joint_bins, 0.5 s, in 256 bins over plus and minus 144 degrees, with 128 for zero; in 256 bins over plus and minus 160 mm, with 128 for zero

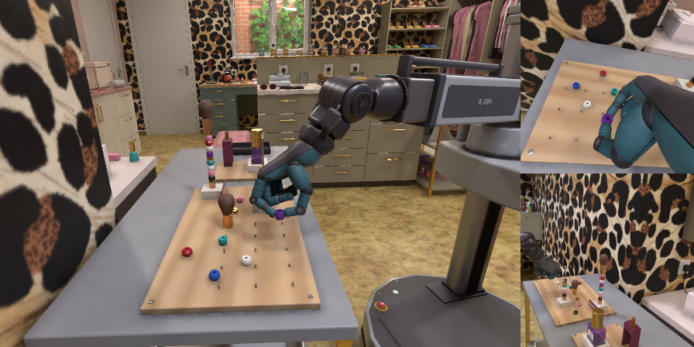R joints -14 94 47 -8 -58 55, 682 167 63, 10 41 -91, 86 -50 -13, 0, tips 18 34 104, 19 60 105, 7 33 77, -8 29 69, -17 31 61. Torso joints 525. Base. Camera 808 599 316, -20 -91 -35, -98 22 -2

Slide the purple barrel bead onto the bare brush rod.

129 136 126 119 116 143 0 128 130 127 128 127 128 128 128 124 128 128 125 129 128 125 128 128 128 128
